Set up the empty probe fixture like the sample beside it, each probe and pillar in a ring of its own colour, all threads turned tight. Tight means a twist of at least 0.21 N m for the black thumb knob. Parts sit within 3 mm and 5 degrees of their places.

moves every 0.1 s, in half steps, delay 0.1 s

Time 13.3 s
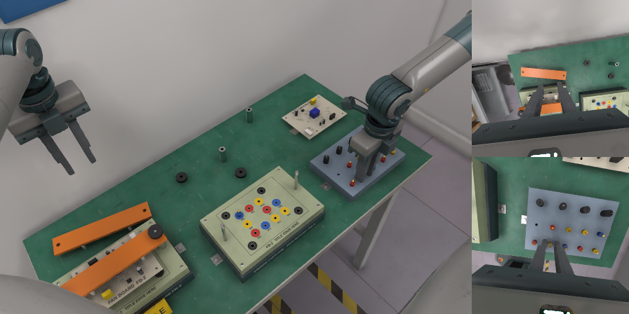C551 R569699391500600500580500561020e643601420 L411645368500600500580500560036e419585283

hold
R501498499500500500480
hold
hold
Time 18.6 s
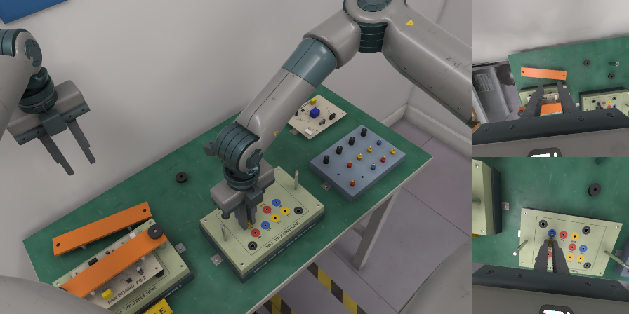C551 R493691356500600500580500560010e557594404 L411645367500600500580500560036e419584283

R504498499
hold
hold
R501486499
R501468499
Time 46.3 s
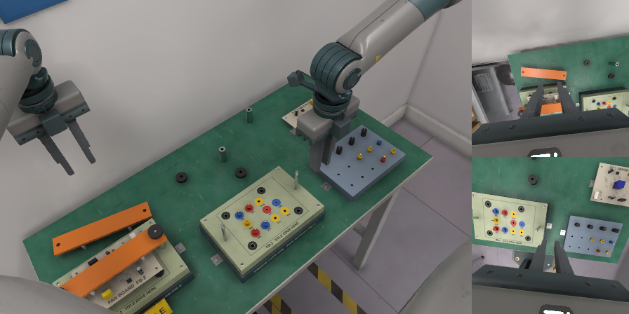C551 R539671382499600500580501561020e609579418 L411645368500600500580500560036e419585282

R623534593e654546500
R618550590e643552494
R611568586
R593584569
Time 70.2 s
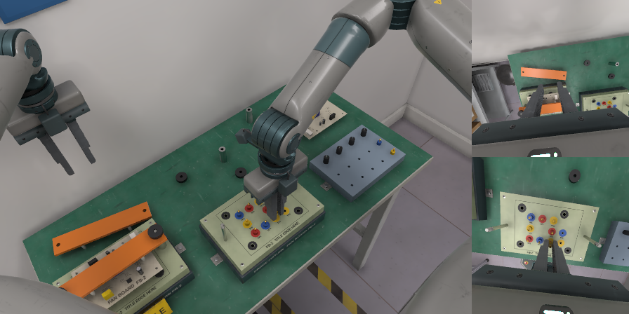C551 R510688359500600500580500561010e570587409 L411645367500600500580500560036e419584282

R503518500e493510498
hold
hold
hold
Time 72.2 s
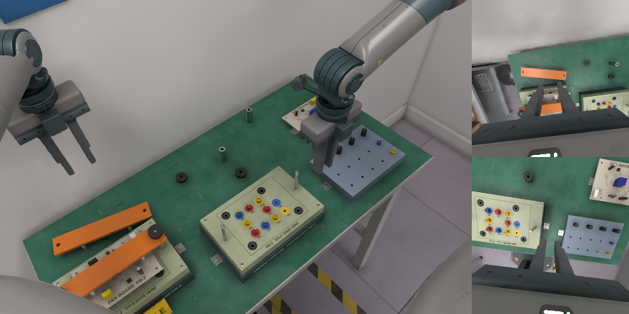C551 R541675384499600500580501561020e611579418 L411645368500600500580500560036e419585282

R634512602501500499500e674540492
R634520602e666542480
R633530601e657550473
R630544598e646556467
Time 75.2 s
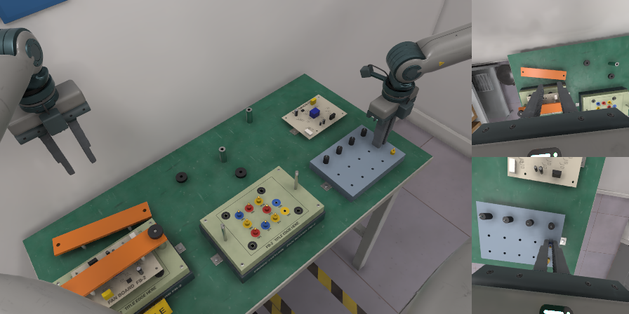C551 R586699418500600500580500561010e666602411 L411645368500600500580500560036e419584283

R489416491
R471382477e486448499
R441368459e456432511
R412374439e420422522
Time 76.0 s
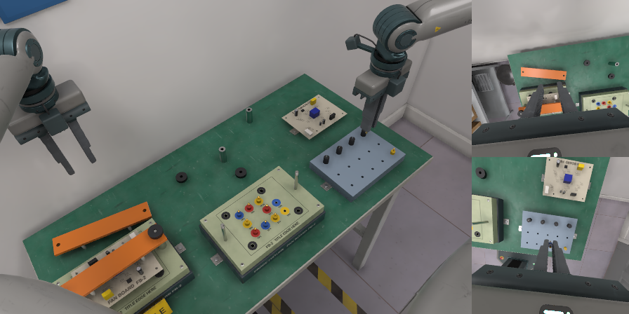C551 R568670407500600501580499561010e651586414 L411645368500600500580500560036e419585283

R357462400e325446511
R356474399e320456502
R354490400e316470492
R354508400e317486483
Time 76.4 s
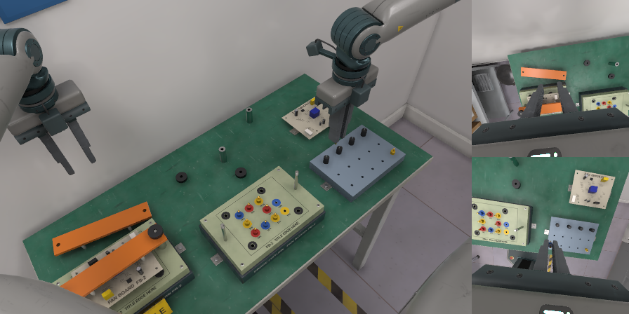C551 R545662391501600501580499561010e623575417 L411645368500600500580500560036e419584283

R360534403e320506478
R368562409e328528475
R394584426e354548479
R427600450e392562488
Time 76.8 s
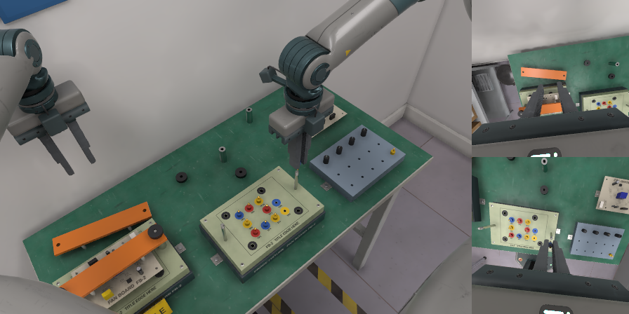C551 R521666376501600500580499561010e593574413 L411645368500600500580500560036e419585283

R462594473
R485578489
R497550497
R501526501
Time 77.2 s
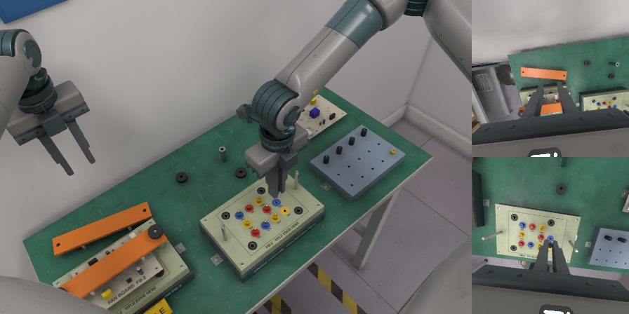C551 R511682369501600500580500561010e578583412 L410645368500600500580500560036e419584282

R503510500
hold
hold
hold
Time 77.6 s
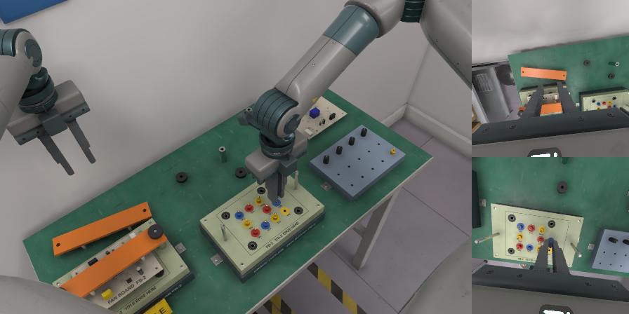C551 R511685369500600500580500561010e577585412 L411645367500600500580500560036e419584282

hold
hold
hold
R506498500
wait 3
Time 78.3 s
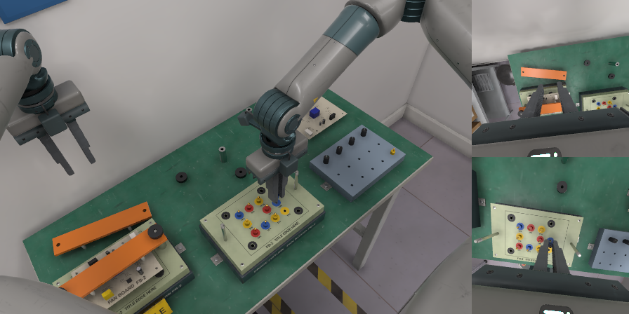C551 R511685369500600500579500561010e577585412 L411645367500600500580500560036e419584282

hold
R503500500
R503502500
R503508500
R501516499
R501524499
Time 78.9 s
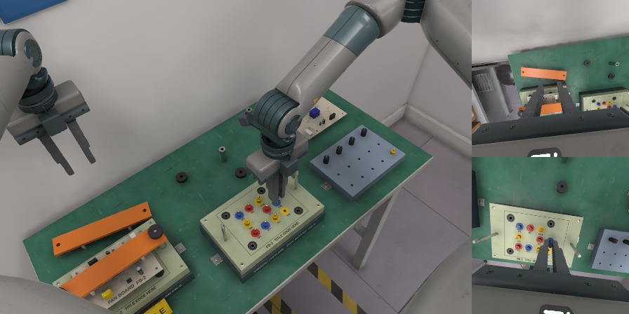C551 R512686370500600500580500561010e577585412 L411645367500600500580500560036e419584282

R503530500
R503526500
R503520500
hold
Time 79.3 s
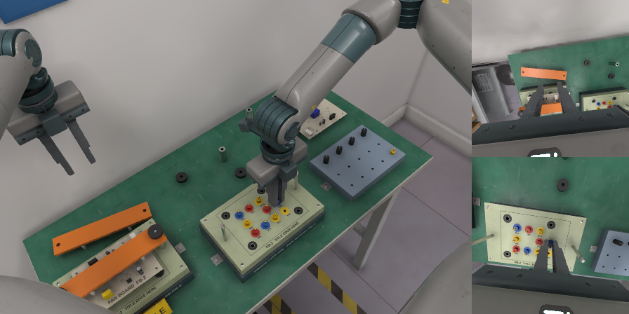C551 R511690370500600500580500561010e576588413 L411645368500600500580500560036e419584282

hold
hold
R504500499500500500510
hold
R504498499
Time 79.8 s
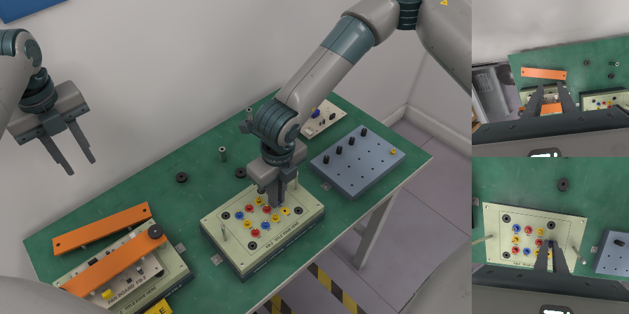C551 R511691370500600500580500561019e576589413 L411645367500600500580500560036e419584282

hold
R501494499
R501478499
R504454502e510470496
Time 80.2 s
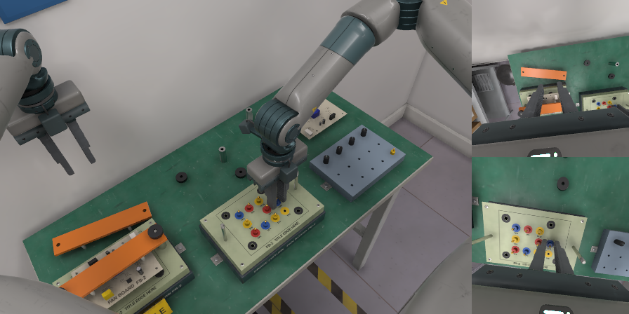C551 R512691369500600500580500561020e576589413 L411645368500600500580500560036e419584282

R517414506e533444497
R536380516e562424500
R572376532e606428512
R607392549e639442519
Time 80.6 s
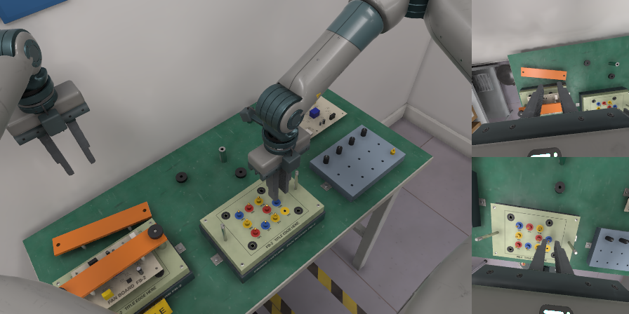C551 R513680371500600500580500561020e581581412 L410645368500600500580500560036e419584282

R634428564e664470526
R651460573e677494525
R658490575e683516519
R659510576e688534513
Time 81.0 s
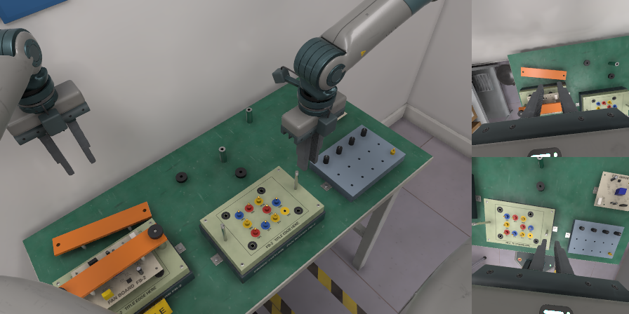C551 R532666380499600500580501561020e606574416 L411645368500600500580500560036e419584283

R658528575e684548502
R657540573e683562493
R655552572e675570481
R651562570e667574469
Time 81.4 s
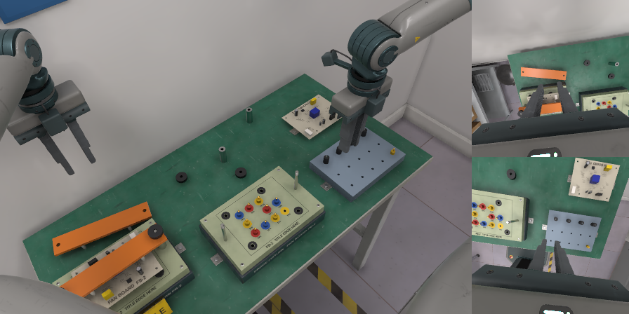C551 R558669392499600500579501561020e637580416 L411645368500600500580500560036e419584282

R644574569e656576460
R636584565e638580455
R614594553e605574461
R587598539e573570471
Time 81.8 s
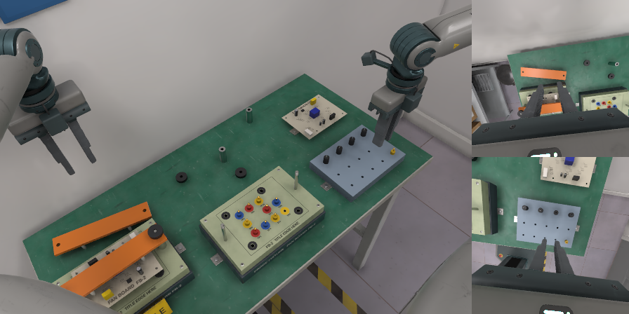C551 R581680404499600499580501561020e665593410 L411645368500600500580500560036e419585283

R553592522e535564487
R526580511
R508552503
hold
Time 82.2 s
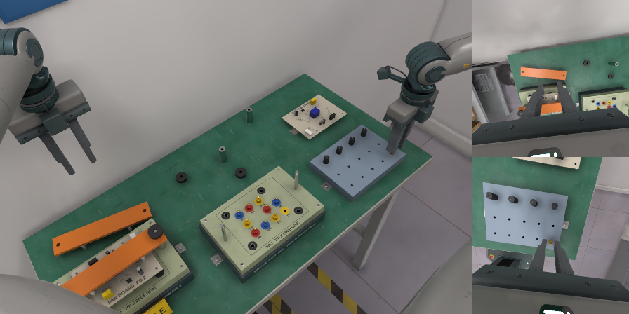C551 R593696409500600499579501561020e674604406 L411645368500600500580500560036e419585283

hold
R500500497
hold
hold
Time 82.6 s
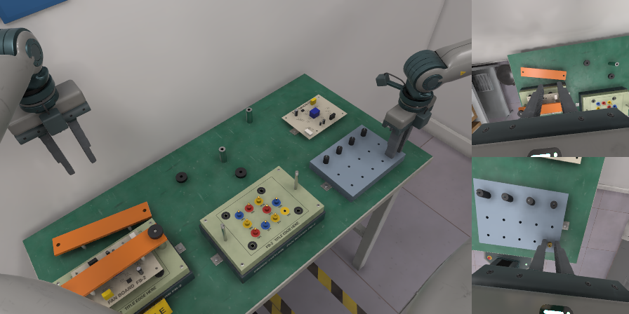C551 R593699409500600500580500561020e674606407 L411645368500600500580500560036e419585283

hold
hold
R497498497
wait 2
R499498499
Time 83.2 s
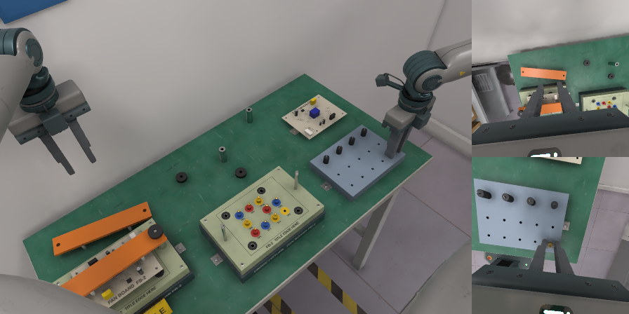C551 R593699409500600500580500561020e674606407 L411645368500600500580500560036e419585283

hold
hold
R500498497500500500480
hold
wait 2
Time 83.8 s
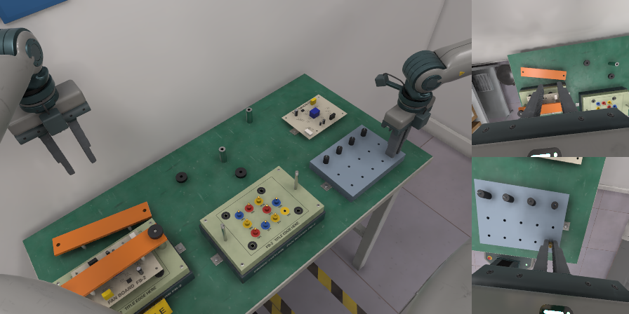C551 R592699409500600500580500561011e674605407 L411645368500600500580500560036e419585283

R501482499
R501454499
R486422491
R464396476
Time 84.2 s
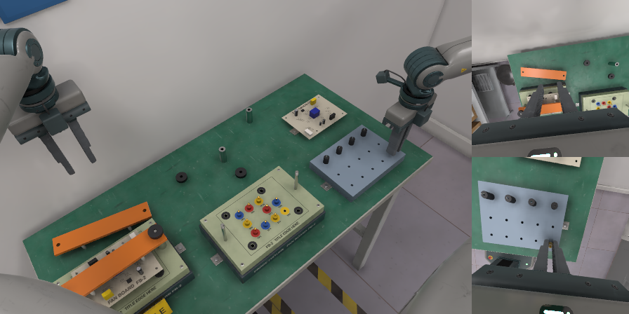C551 R592695409500600500580500561010e674605407 L411645368500600500580500560036e419585283

R433392456e435442530
R404404439e399428544
R383426428e366428552
R373444421e345434550
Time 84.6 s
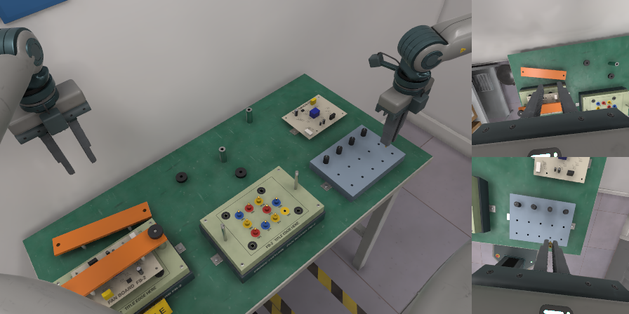C551 R581679403500600500580500561010e667597410 L411644368500600500580500560036e419585283

R369458416e334442544
R367468413e324450533
R364478413e321458523
R364486413e318468512
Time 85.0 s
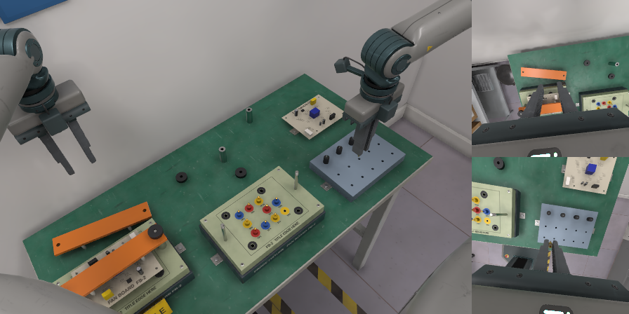C551 R560672390501600500580499561010e640586417 L411645368500600500580500560036e419584283

R362494415e320478502
R362500415e321486491
R365512415e322498481
R366524416e329510473
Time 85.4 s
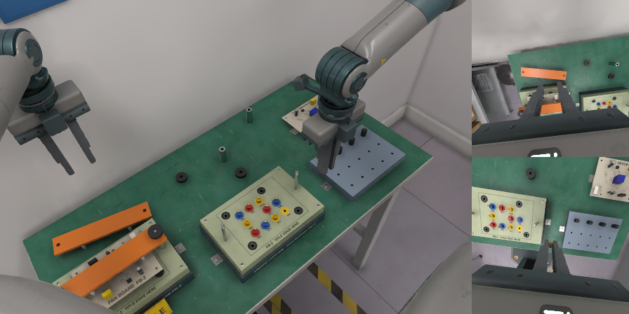C551 R537671376501600500580499561010e610581418 L411645368500600500580500560036e419584283

R384540427
R409554442
R442560463
R472556482
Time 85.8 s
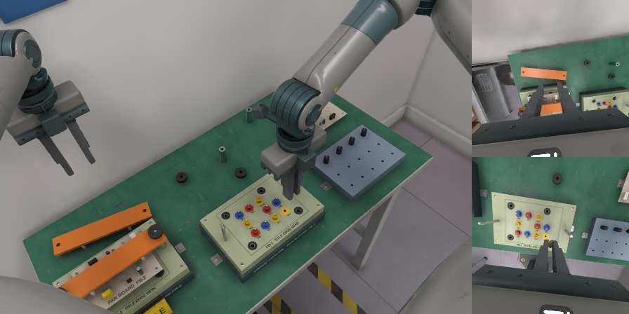C551 R518678365501600500580499561010e584583414 L410645367500600500580500560036e419585283

R492540494
hold
R503508500
hold
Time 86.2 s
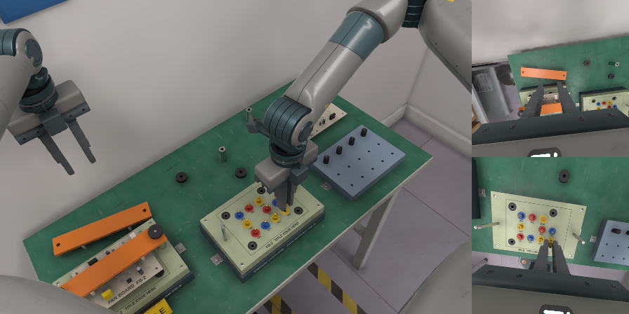C551 R516685363500600500580500561010e578588413 L411645368500600500580500560036e419585283

hold
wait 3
R504498499
R506498500
hold
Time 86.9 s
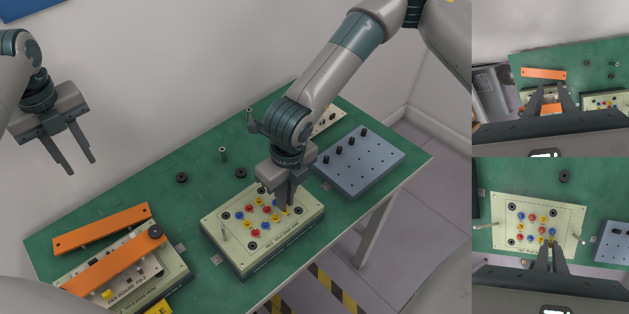C551 R516685363500600500580500561010e578589413 L411645367500600500580500560036e419585282

hold
hold
hold
R503502497
R503504497
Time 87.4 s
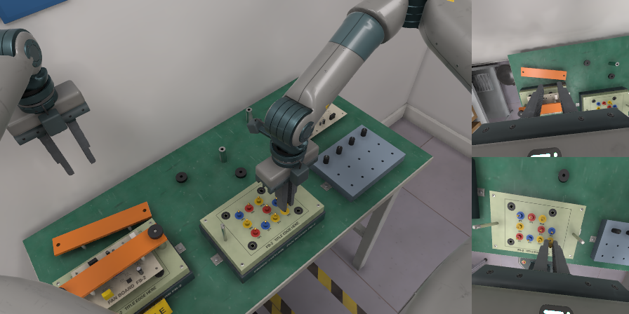C551 R516685364500600500580500561010e578589414 L411645368500600500580500560036e419585282

R503510497
R503514500
R503524500
R503530500
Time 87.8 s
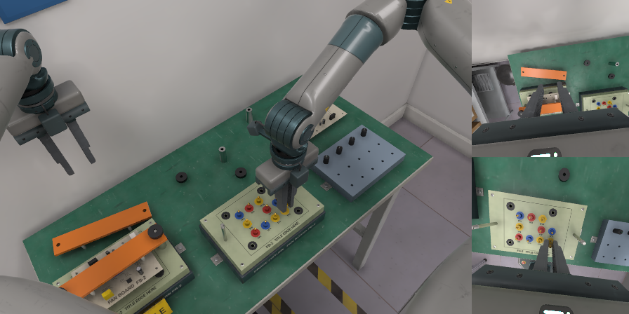C551 R516687363500600500580500561010e578590414 L411645367500600500580500560036e419585282

R503526500
R503518500e494510500
hold
hold
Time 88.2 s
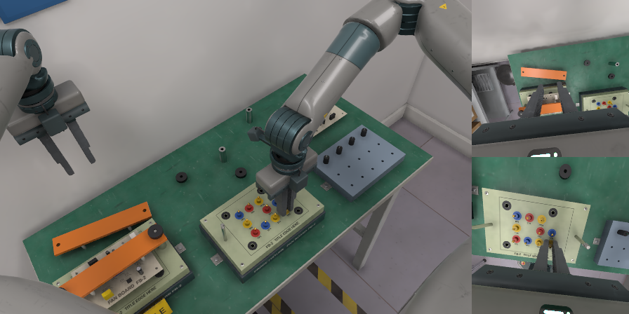C551 R516691363500600500580500561010e577593414 L411645368500600500580500560036e419585282

hold
R503500500501500501513
hold
R503498500
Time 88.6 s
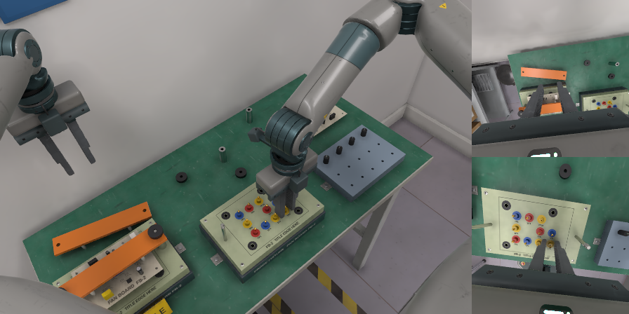C551 R516691364500600500580500561023e577592414 L411645367500600500580500560036e419584282

R503496497500500500500
R503494497
R501478499
R504456502
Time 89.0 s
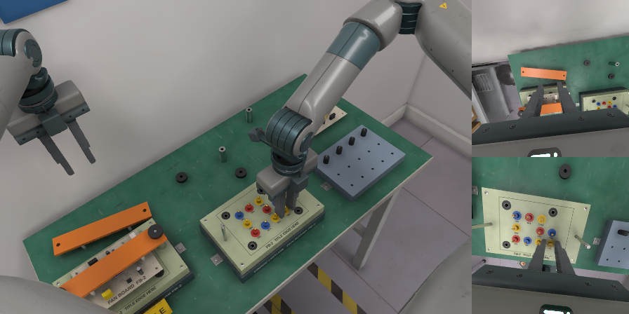C551 R516691363500600500580500561023e577592414 L411645368500600500580500560036e419584282

R511420509
R520392522
R542392549e582438509
R562412576e612454519
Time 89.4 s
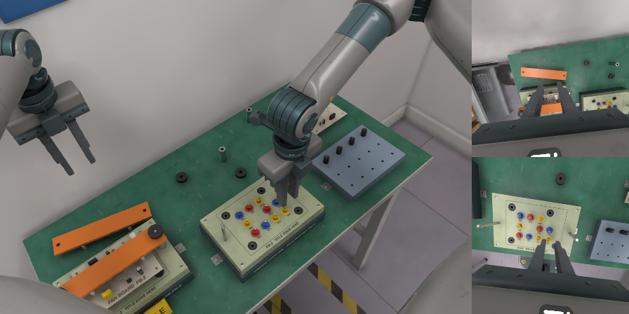C551 R518678366500600500580500561023e581586414 L411645367500600500580500560036e419584282

R579452598e630484527
R588490612e636514530
R590524613e629536528
R588548612e619548524
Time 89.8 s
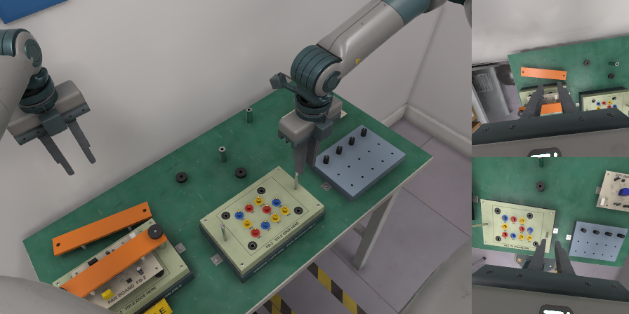C551 R530671381499600500580501561023e601581417 L411645368500600500580500560036e419585283

R583568606e608560520
R578580597e596562516
R564588579e570564512
R548588559e542554508
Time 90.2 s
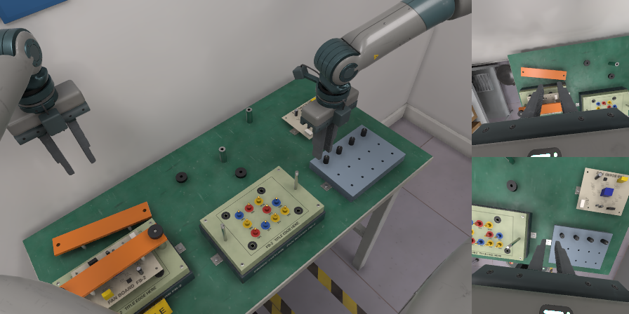C551 R543682399499600500580501561023e620589421 L411645368500600500580500560036e419584282

R527580535e518552508
R512566516e497540506
R504544504
hold
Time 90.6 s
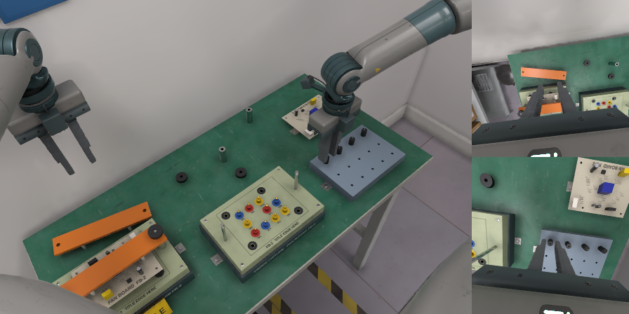C551 R547695405500600500580500561023e626598422 L411645368500600500580500560036e419584282

hold
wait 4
R500498497
hold
R499498499
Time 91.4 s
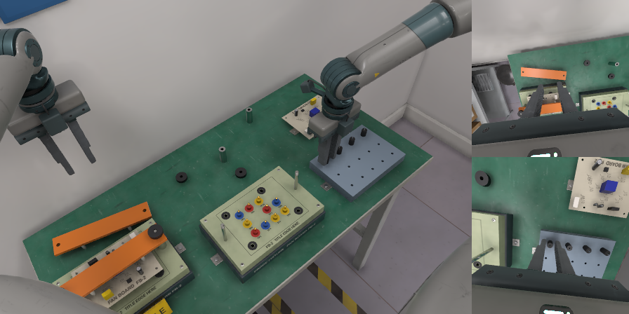C551 R548697405500600500580500561023e626599422 L411645368500600500580500560036e419585283

R499498499
hold
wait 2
R501498499500500500477
hold
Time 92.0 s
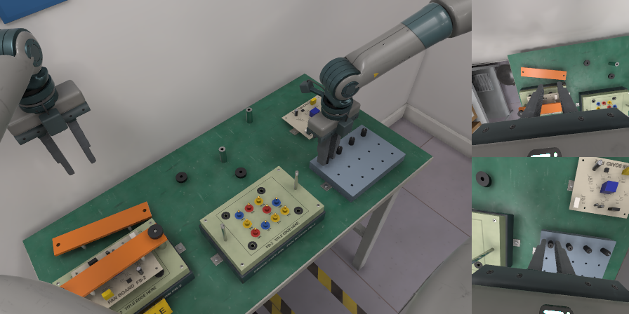C551 R547697405500600500580500561023e625599422 L411645368500600500580500560036e419585282

hold
hold
R501486499
R503464497
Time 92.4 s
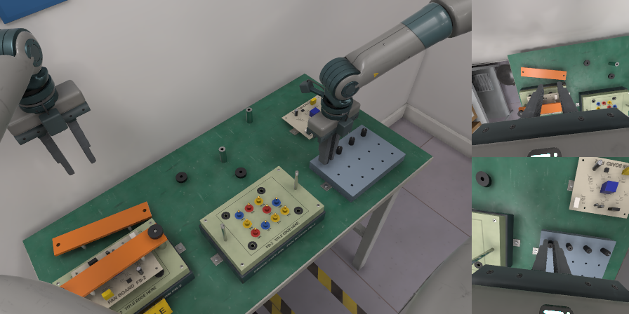C551 R547697405500600500580500561013e625599422 L411645368500600500580500560036e419585282

R486434488
R460410471
R427402450e425440492
R401412433e389440488
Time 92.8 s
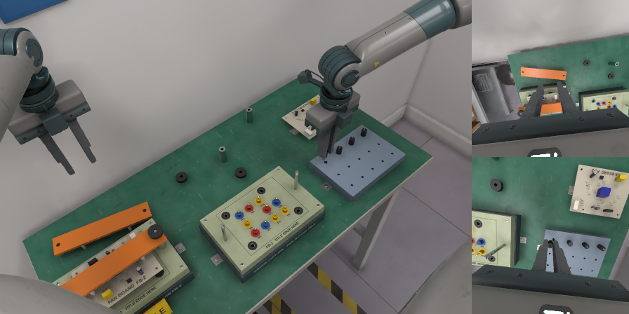C551 R544686402499600500580500561013e624595422 L411644368500600500580500560036e419585282

R382430421
R372446414
R368458412
R368468409e347482461
